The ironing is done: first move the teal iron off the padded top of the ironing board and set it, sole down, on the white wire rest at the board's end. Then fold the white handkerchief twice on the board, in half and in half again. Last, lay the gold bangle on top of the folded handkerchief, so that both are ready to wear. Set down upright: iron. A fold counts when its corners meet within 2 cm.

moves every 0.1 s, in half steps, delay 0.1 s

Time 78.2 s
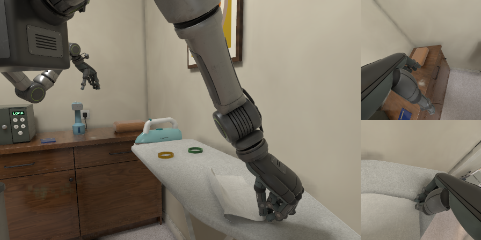C508 R548574378491595529592519466000t517544649i528558649m509560651r488550569l474549562e487451338 L358502626500600500464500407114t518513647i525376648m505376649r485375645l467377622e307505556

R505494496t500484499i501519500m499523499r500498508
R507494497t500484500i500520500m500520499l501497504
R507494497i499515499m500510499l501498504
Ri499508499r500500503
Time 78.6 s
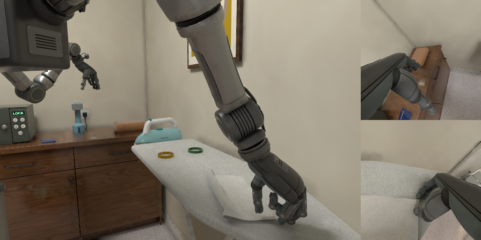C508 R549573378491595529592519466034t518529648i529579650m508583649r489548576l475546568e487450338 L358502626500600500464500407114t518513647i525376648m505376649r485375645l467377622e307505556

R505494496
R505490496l500501501
R511472495l500501501
R513452499
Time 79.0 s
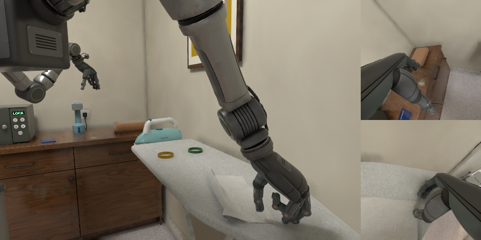C508 R551572378491595529592519466040t518527648i528584649m508584649r489548579l475546570e488450339 L358502626500600500464500407114t518513647i525376648m505376649r485375645l467377622e307505556

R509434516497496498500l500500501
R497430539495492497500
R474450577490486493500
R454476605487480494500
